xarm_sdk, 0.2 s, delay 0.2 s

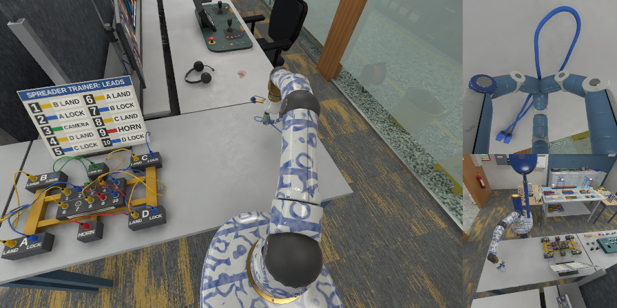R 659 -206 851, 0 1 -100, 50 -87 0, 0, tips 0 -8 133, 7 4 133, -6 5 133. Base. Camera 11 134 1585, 56 -13 -81, -23 -97 0
arm.set_servo_cartesian([658.9, -205.8, 851.0, -179.8, -0.3, 29.8])
arm.set_gripper_position(1)
arm.move_thumb(0.0, -8.0, 133.0)
arm.move_index(7.3, 3.8, 132.9)
arm.move_middle(-6.5, 4.6, 132.7)
base.move(0.0, 0.0, 0.0)

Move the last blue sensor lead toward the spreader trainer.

arm.set_servo_cartesian([649.7, -205.3, 867.6, -180.8, -0.3, 29.8])
arm.set_gripper_position(0)
arm.move_thumb(0.0, 1.4, 126.2)
arm.move_index(-5.7, -3.2, 122.5)
arm.move_middle(6.0, -3.4, 122.2)
base.move(0.0, -0.2, 0.0)
